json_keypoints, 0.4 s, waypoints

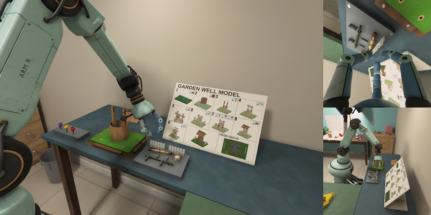R 404 -173 91, -2 -49 -87, 100 -4 0, 26, tips 0 -21 146, 18 11 147, -18 10 147. Base. Camera -148 -398 454, 87 31 -37, 35 -94 4
{"arm": {"points": [406.5, -114.4, 195.4, 381.3, -172.1, 90.6, 427.4, -173.8, 90.6], "thumb": [0.0, -21.0, 146.5], "index": [18.1, 10.6, 146.6], "middle": [-18.4, 10.4, 146.7]}, "base": [0.0, 0.0, 0.000]}

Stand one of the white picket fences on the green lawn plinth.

{"arm": {"points": [406.1, -114.2, 156.4, 380.3, -171.6, 51.7, 426.5, -173.8, 51.7], "thumb": [0.0, -21.2, 147.0], "index": [18.4, 10.9, 146.7], "middle": [-18.0, 10.7, 146.8]}, "base": [-0.1, 0.0, 0.000]}
